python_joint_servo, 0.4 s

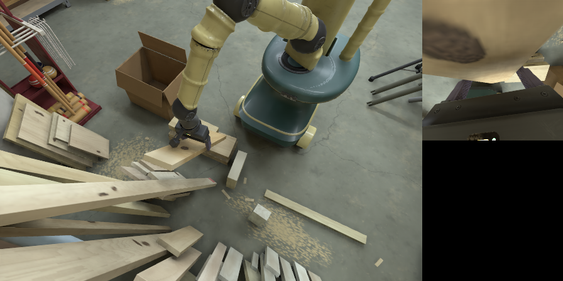R joints 26 52 1 104 3 30 -36, 490 -189 376, -7 8 -99, 14 -99 -9, 94. Torso joints 248. Camera 813 77 1112, -43 -26 -87, -53 85 0
arm.servo_j([0.450, 0.910, 0.024, 1.809, 0.045, 0.523, -0.623])
arm.gripper.move(0.094)
torso.move(0.248)

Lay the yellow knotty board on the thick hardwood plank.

arm.servo_j([0.485, 1.049, -0.092, 1.704, -0.042, 0.639, -0.646])
arm.gripper.move(0.084)
